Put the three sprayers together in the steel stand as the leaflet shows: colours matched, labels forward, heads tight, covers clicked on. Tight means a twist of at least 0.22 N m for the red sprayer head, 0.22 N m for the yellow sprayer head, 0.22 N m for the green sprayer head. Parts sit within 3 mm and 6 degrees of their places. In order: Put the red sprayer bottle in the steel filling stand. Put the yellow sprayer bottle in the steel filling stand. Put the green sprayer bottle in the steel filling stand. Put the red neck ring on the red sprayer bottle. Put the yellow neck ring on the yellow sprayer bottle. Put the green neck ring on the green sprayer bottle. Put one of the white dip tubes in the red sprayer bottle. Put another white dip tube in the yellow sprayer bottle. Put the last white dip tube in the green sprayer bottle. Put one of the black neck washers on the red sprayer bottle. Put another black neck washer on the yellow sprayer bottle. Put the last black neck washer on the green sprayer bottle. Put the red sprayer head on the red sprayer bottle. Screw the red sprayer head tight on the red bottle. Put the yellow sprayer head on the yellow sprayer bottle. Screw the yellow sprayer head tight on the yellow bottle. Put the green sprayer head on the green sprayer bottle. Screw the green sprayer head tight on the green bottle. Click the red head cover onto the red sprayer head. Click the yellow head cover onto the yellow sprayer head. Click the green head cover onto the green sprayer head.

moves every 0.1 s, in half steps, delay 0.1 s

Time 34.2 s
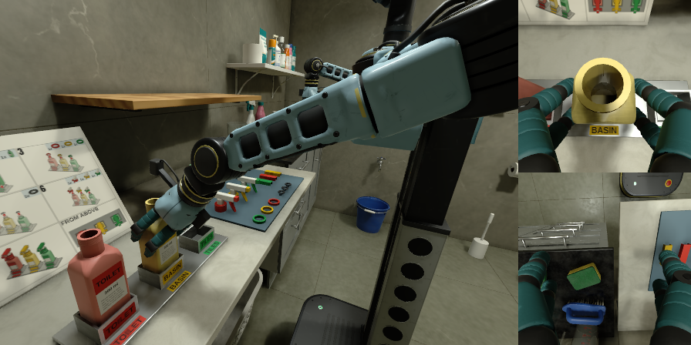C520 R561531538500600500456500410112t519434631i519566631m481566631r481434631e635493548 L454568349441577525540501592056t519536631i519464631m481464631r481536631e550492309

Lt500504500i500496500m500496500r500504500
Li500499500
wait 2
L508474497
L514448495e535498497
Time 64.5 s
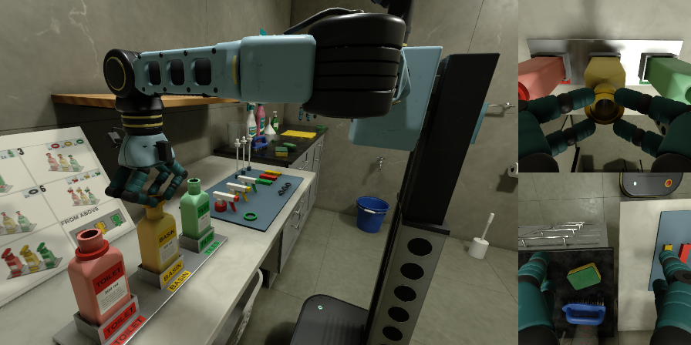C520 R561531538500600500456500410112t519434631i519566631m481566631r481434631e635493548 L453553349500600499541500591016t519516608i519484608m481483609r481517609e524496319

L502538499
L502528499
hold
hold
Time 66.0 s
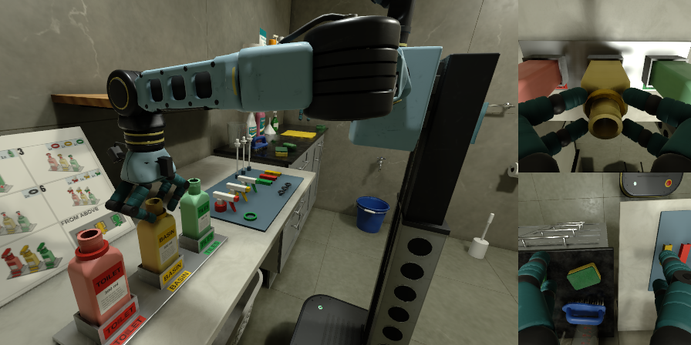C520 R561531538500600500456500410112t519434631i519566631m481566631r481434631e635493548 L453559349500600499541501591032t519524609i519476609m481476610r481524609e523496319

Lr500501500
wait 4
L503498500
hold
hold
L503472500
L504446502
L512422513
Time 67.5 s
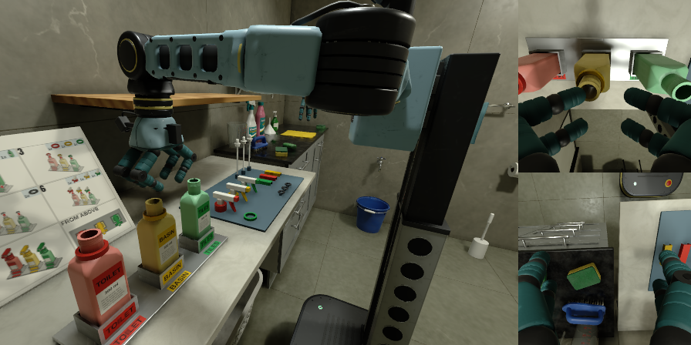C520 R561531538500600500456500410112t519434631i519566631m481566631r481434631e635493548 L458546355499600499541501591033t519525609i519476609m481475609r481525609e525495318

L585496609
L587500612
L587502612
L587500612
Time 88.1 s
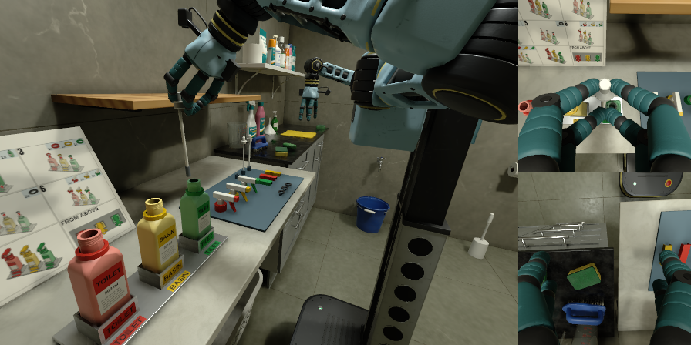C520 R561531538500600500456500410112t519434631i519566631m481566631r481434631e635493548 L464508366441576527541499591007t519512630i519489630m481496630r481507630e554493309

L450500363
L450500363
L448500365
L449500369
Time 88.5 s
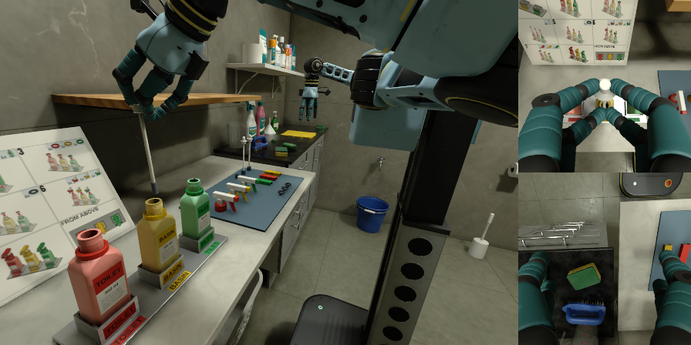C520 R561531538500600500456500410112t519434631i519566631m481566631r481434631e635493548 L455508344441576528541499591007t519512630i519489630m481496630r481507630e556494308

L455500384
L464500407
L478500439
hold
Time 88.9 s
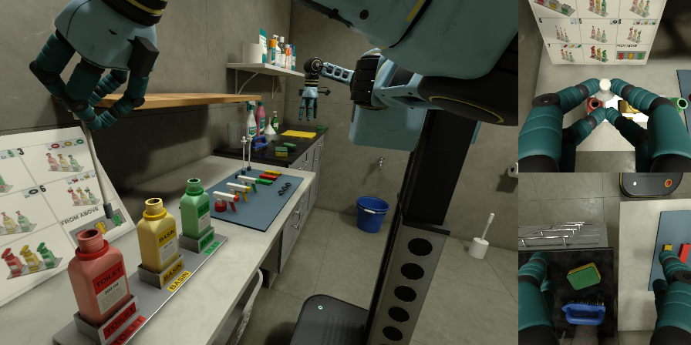C520 R561531538500600500456500410112t519434631i519566631m481566631r481434631e635493548 L447509324441576528541499591007t519512630i519488630m481496630r481507630e552493309

hold
hold
hold
hold
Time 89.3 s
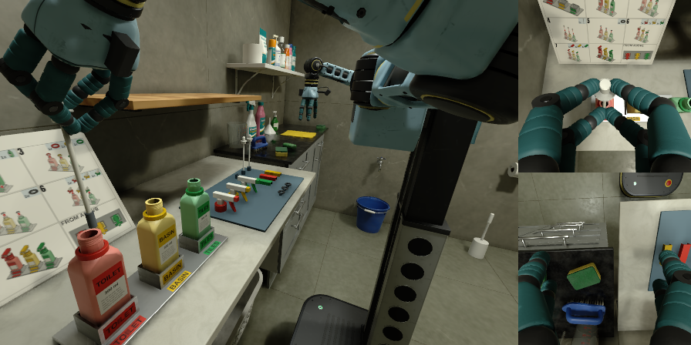C520 R561531538500600500456500410112t519434631i519566631m481566631r481434631e635493548 L446509320441576527541500591007t519512630i519488630m481496630r481507630e550493309

hold
hold
L504498502e497506500
hold
hold
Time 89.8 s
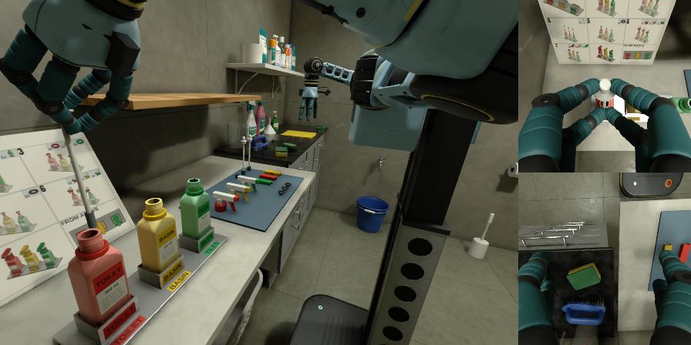C520 R561531538500600500456500410112t519434631i519566631m481566631r481434631e634493548 L446509320441576526541500591007t519512630i519488630m481496630r481507630e550493309

hold
hold
Lt500489496m500499499r500502500
L503498500m500497500r500503500
Lm500497500
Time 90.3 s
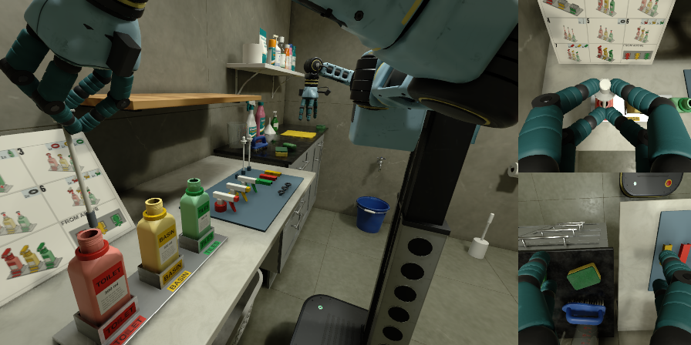C520 R561531538500600500456500410112t519434631i519566631m481566631r481434631e634493548 L446509321441576526541500591007t519512630i519488630m481495630r481508630e550494309

Lm500497500r500503500
Lm500497500r500503500
Lm500497500r500504500
Lm500497500r500504500
hold
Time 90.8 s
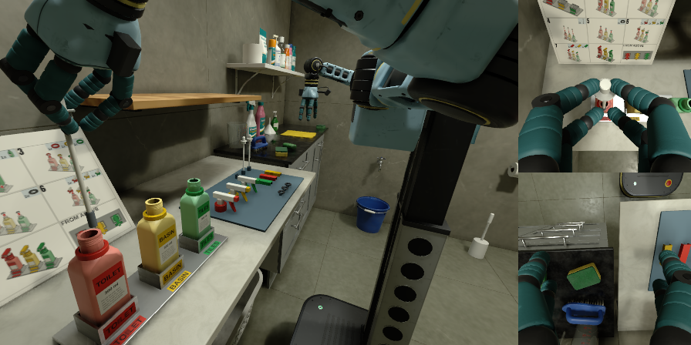C520 R561531538500600500456500410112t519434631i519566631m481566631r481434631e634493548 L446509321441576526541500591007t519512631i519488630m481491630r481512630e550494309

hold
hold
Lm500496500r500505501
hold
Lm500496500r500505500
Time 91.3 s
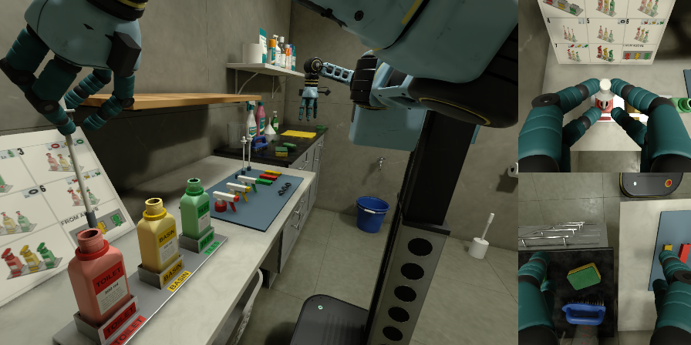C520 R561531538500600500456500410112t519434631i519566631m481566631r481434631e634493548 L446509321441576526541500591007t519512631i519488630m481488630r481516631e550494309

Lm500496500r500505500
Lm500495500r500505500
Lm500495500r500505500
Lm500495500r500505500
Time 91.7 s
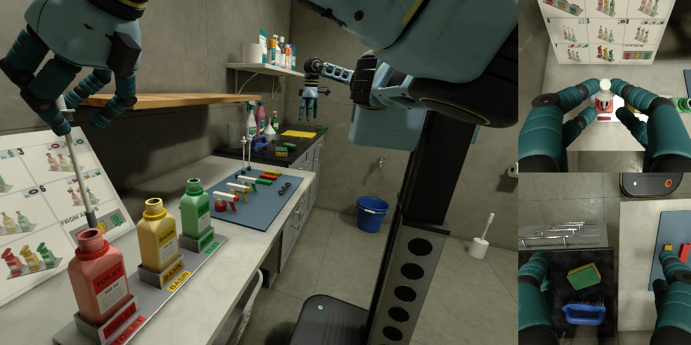C520 R561531538500600500456500410112t519434631i519566631m481566631r481434631e634493548 L446509321441576526541500591007t519512631i519488630m481483631r481522631e550494309

hold
hold
hold
L501504502502500506500
L501510502504500509500
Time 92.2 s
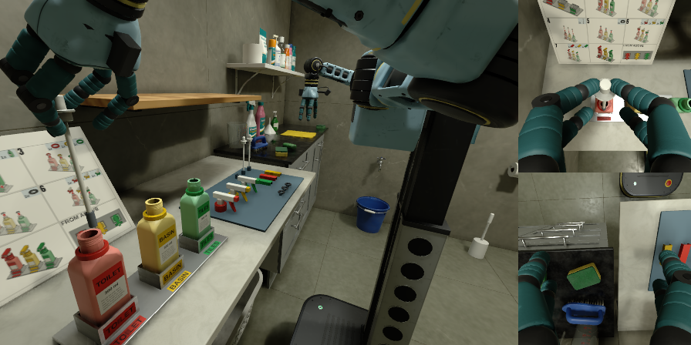C520 R561531538500600500456500410112t519434631i519566631m481566631r481434631e634493548 L446509321441576526541500591007t519512631i519488630m481479631r481526631e550494309

L501516502507500512500
L502520499505500511500
L502524499506500508500
L502528499
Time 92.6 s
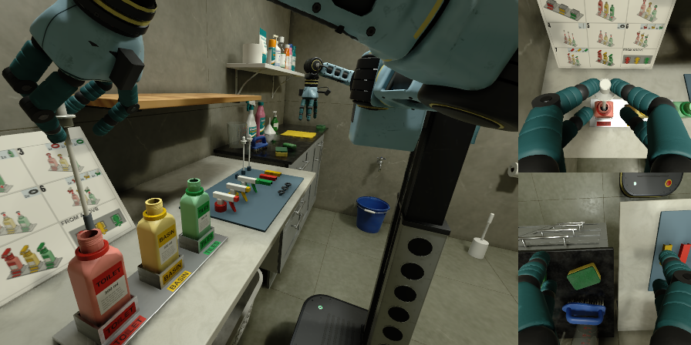C520 R561531538500600500456500410112t519434631i519566631m481566631r481434631e634493548 L445511321437572528541500591007t519512631i519488630m481479631r481526631e553495309

L503522500501500502500
hold
hold
hold
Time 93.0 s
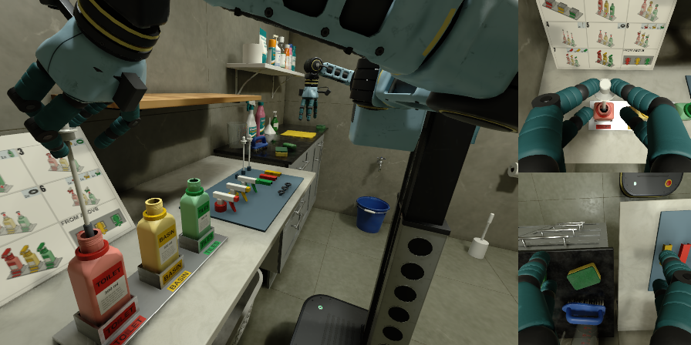C520 R561531538500600500456500410112t519434631i519566631m481566631r481434631e634493548 L445515321435570529541499591007t519512631i519488630m481479631r481526631e555495308

hold
L503526500
L503556500
L502594499501500502500
L502618499e516520501
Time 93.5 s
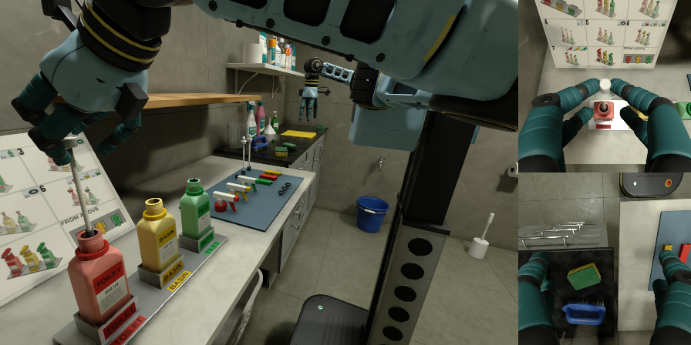C520 R561531538500600500456500410112t519434631i519566631m481566631r481434631e634493548 L445518321435571529541499591007t519512631i519488630m481479631r481526631e556496308

L504628499
L504624499
L504602499
L504576499
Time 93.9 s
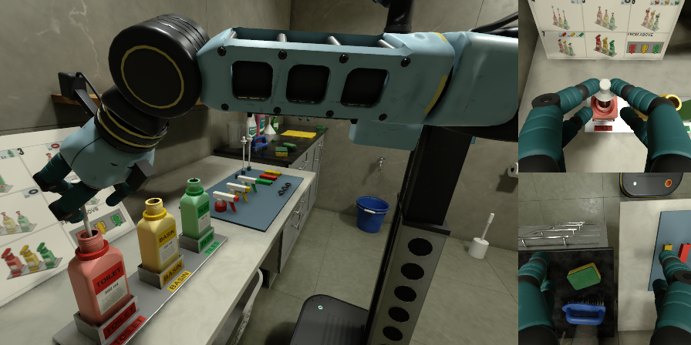C520 R561531538500600500456500410112t519434631i519566631m481566631r481434631e635493548 L445538321435570530541499591007t519512631i519489630m481479631r481526631e557498308

L503552500
L503538500498500501500
L503524500
hold
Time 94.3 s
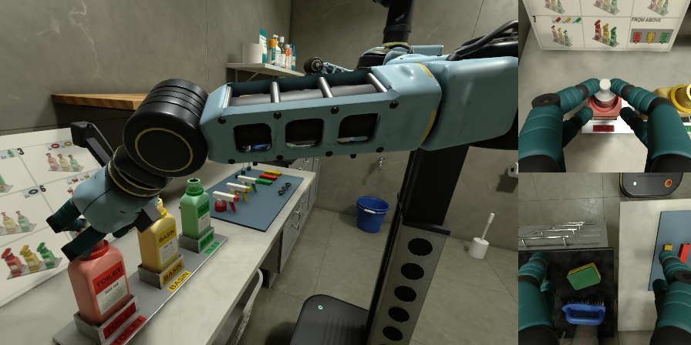C520 R561531538500600500456500410112t519434631i519566631m481566631r481434631e635493548 L445549321435570530541499591007t519512631i519488630m481479631r481526631e557499308

hold
hold
hold
Lt500492497i500514494m500495500r500502500
Lt500497499i500505498m500498500r500501500
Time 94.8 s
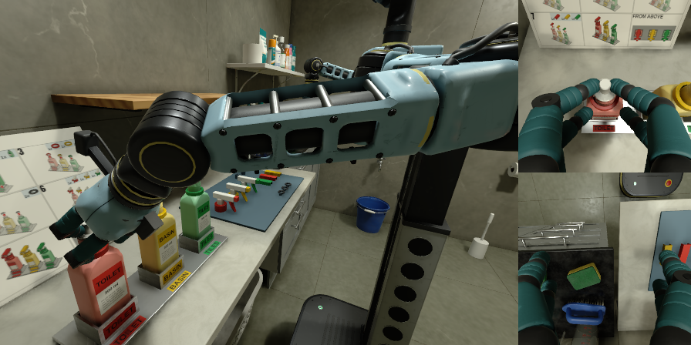C520 R561531538500600500456500410112t519434631i519566631m481566631r481434631e635493548 L445551321435570529541500591007t519512631i519488630m481479631r481526631e557499308

Lt500501500i500499500m500499500
Lt500503500i500497500m500499500r500503500
Lt500503500i500497500m500501500r500501500
Lm500504500r500497500
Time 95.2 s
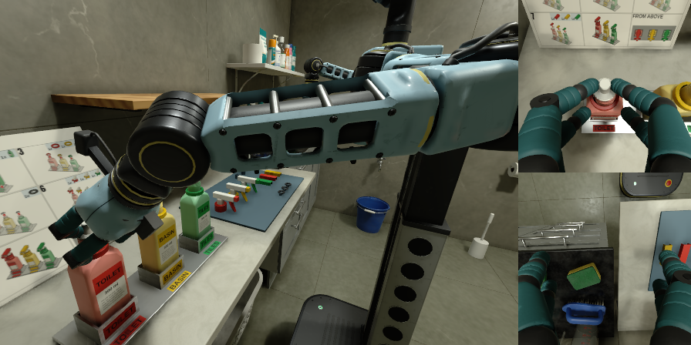C520 R561531538500600500456500410112t519434631i519566631m481566631r481434631e635493548 L445551321435570529541500591012t519514631i519486631m481476631r481528631e557499308

Lt500506500i500495500r500493500
Li500495500m500503500r500493500
Li500495500
hold
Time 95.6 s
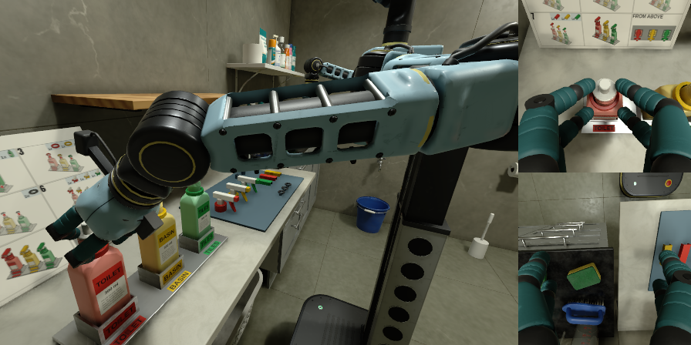C520 R561531538500600500456500410112t519434631i519566631m481566631r481434631e635493548 L445551321435570529541500591021t519519631i519482631m481480631r481522631e557499308

hold
L506472498
L513444501
L522424516e529492499
L531422542e532490499
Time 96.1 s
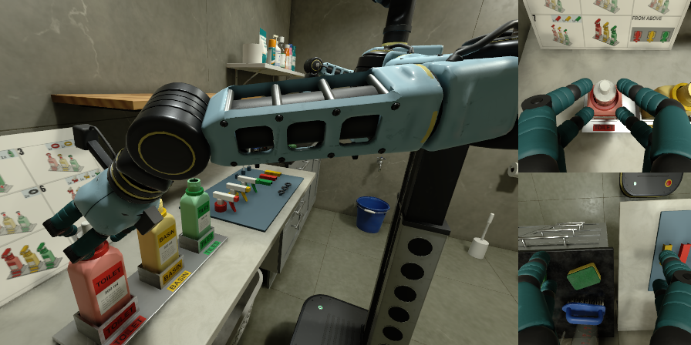C520 R560531538500600500456500410112t519434631i519566631m481566631r481434631e635493548 L446547321435570529541500591025t519520631i519480631m481480631r481521631e558499308

L535440578e527486500
L538464609499500498500e524478499
L537484629e517478500
L539494638e506478501
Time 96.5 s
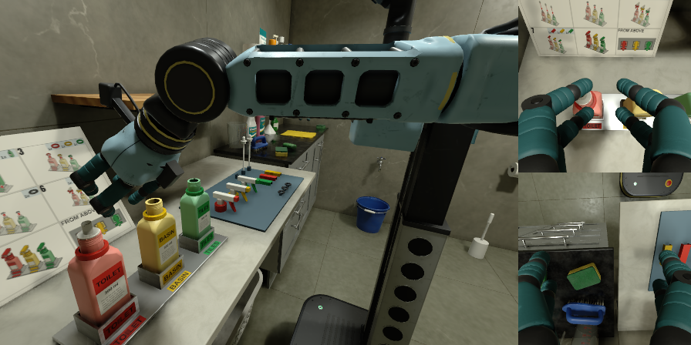C520 R561531538500600500456500410112t519434631i519566631m481566631r481434631e634493548 L451537331435570529540500592025t519520631i519480631m481480631r481521631e563496308

L540496639e496482501
L540496639500502497500e480486500
L540496639e472490498
L537496639e453496500
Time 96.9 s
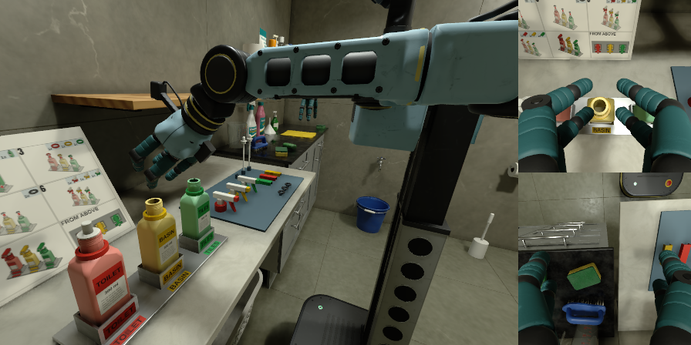C520 R561531538500600500456500410112t519434631i519566631m481566631r481434631e634493548 L457536353435571528540501592025t519520631i519480631m481480631r481521631e563493308

L526496637500500497500e428502503
L512496638e398506510
L501498640e377510518
L497498641
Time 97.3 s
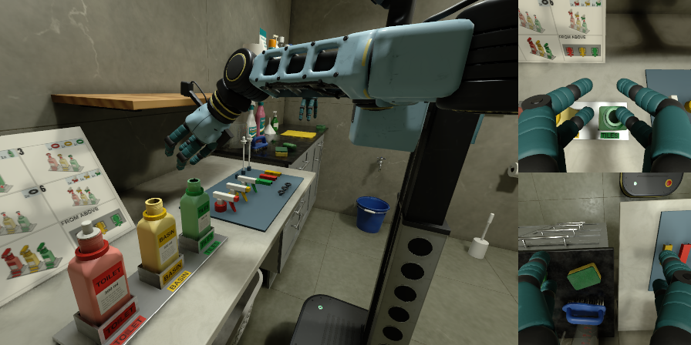C520 R561531538500600500456500410112t519434631i519566631m481566631r481434631e634493548 L461536375436572528540500592025t519520631i519480631m481480631r481521631e552493309

L502502642502500499500
L513504639
L526506640499500498500
L538508636
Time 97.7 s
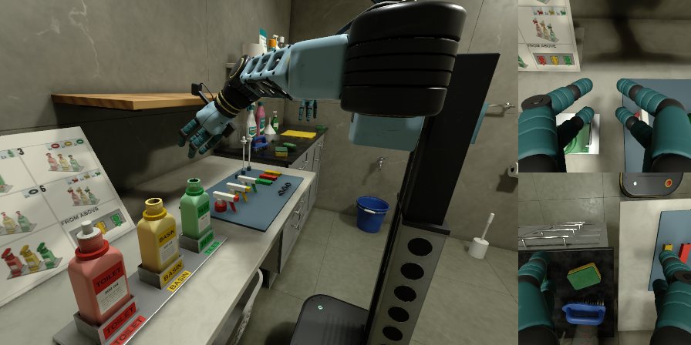C520 R560531538500600500456500410112t519434631i519566631m481566631r481434631e634493548 L461536398437573528540500592025t519520631i519480631m481480631r481521631e530495315

L551510634
L562512628e391510605
L574512622502502499500e405512614
L579510615500502497500e414510620
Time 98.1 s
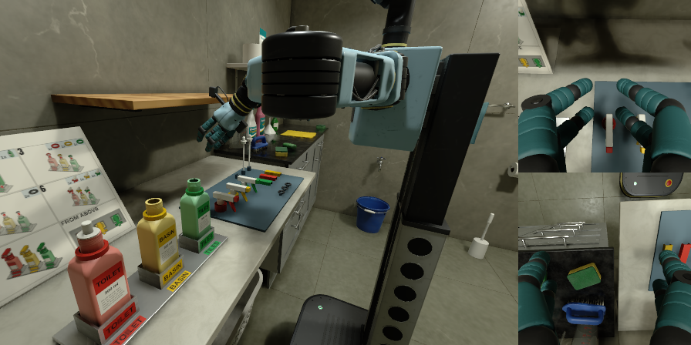C520 R561531539500600500456500410112t519434631i519566631m481566631r481434631e635493548 L467538421438573527540500592025t519520631i519480631m481480631r481521631e510498330

L576510618e422512634
L567512622
L555512629499500498500
L547512632
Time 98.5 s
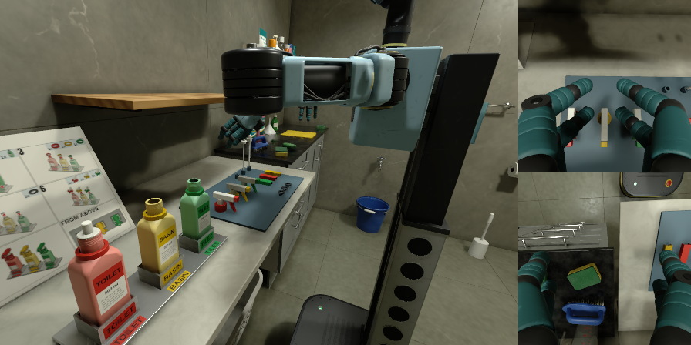C520 R561531539500600500456500410112t519434631i519566631m481566631r481434631e635493548 L479540440438574527540500592025t519520631i519480631m481480631r481521631e496499351

L544512634
L544512634500502497500
L542512633
L541510634
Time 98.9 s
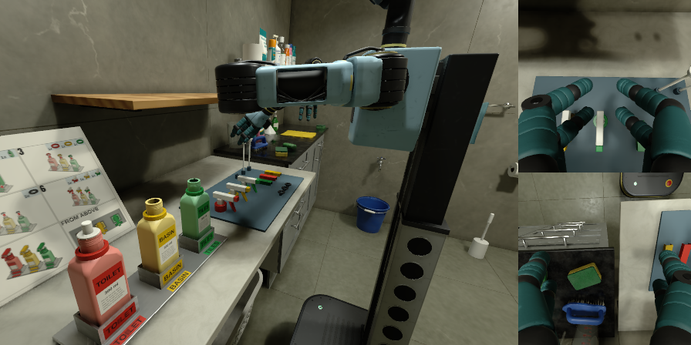C520 R561531539500600500456500410112t519434631i519566631m481566631r481434631e635493548 L486543462439575526540501592025t519520631i519480631m481480631r481521631e491502377

L540510632
L538510630502502499500
L534510614
L529508593502502499500
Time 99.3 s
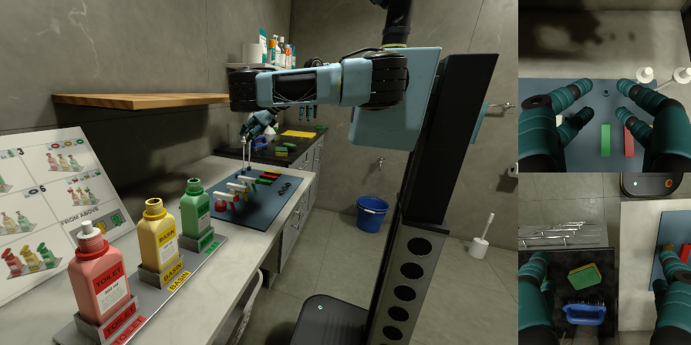C520 R561531539500600500456500410112t519434631i519566631m481566631r481434631e635493548 L492545484440576526540501592025t519520631i519480631m481480631r481521631e495503400

L517504557
hold
L502500506
hold
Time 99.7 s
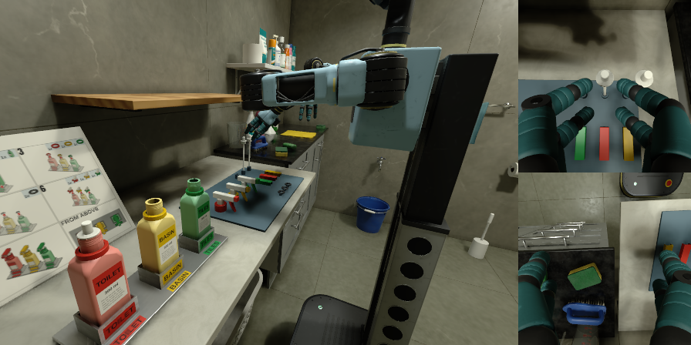C520 R561531539500600500456500410112t519434631i519566631m481566631r481434631e635493548 L496546497440576526540501592025t519520631i519480631m481480631r481521631e500503411

hold
hold
hold
hold
